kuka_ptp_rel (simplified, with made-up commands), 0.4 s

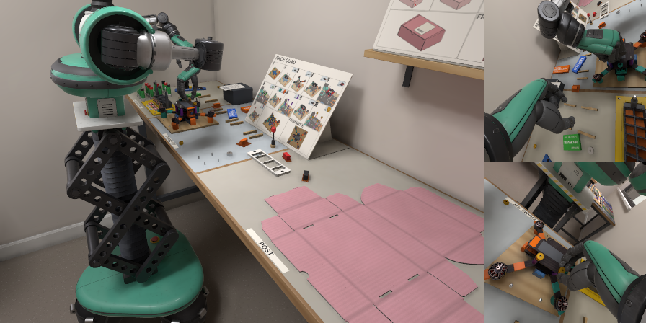R joints 83 -11 -90 62 115 -98 -107, 323 152 93, 0 0 -100, -100 -5 0, 9, tips 15 33 124, 23 58 124, 6 56 124, -10 40 60, -21 39 55. L joints 99 101 -92 118 113 -62 -38, 382 354 184, 0 0 -100, -63 77 0, 21, tips 15 -22 125, 15 -72 125, 6 -43 74, -10 -40 66, -22 -39 60. Torso joints 295. Base. Camera -97 -1147 494, 41 78 -47, 89 -46 -1

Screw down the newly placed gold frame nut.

R: PTP_REL {A1 -1.00, A2 14.48, A3 1.06, A4 18.47, A5 -1.86, A6 22.20, A7 32.29}
R: GRIP(0.0)
R: SET_thumb({thumb_x 0.0, thumb_y 1.1, thumb_z 0.1})
R: SET_middle({middle_x 0.0, middle_y -1.4, middle_z -0.2})
R: SET_ring({ring_x 0.0, ring_y 0.9, ring_z -1.6})
R: SET_little({little_x -0.2, little_y 1.3, little_z -2.1})
L: PTP_REL {A1 0.12, A2 0.05, A3 0.15, A4 0.03, A5 0.06, A6 -0.18, A7 0.07}
L: GRIP(21.4)
SET_torso({t1 -1.1})
